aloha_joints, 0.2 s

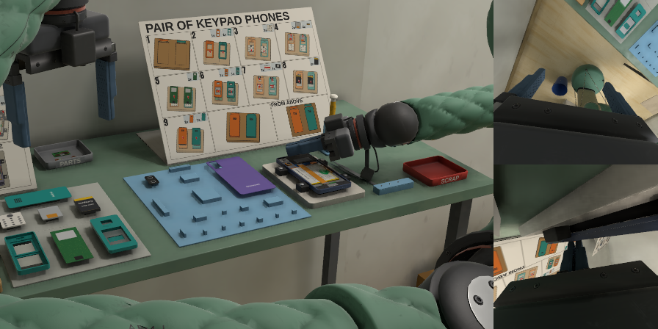R joints 100 83 -109 137 -155 24 64, 662 -291 44, 80 51 -33, -54 84 1, 2. L joints 119 65 -83 120 -61 112 -118, 550 327 302, 0 0 -100, 0 -100 0, 110. Torso joints 489. Camera -111 798 604, 58 -71 -41, -77 -64 3
[2.084, 1.127, -1.442, 2.093, -1.059, 1.952, -2.060, 1.00, 1.741, 1.451, -1.899, 2.391, -2.700, 0.416, 1.115, 0.02, 0.489]

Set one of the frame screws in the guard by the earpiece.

[2.084, 1.127, -1.442, 2.093, -1.059, 1.952, -2.060, 1.00, 1.736, 1.451, -1.898, 2.391, -2.708, 0.416, 1.121, 0.05, 0.489]
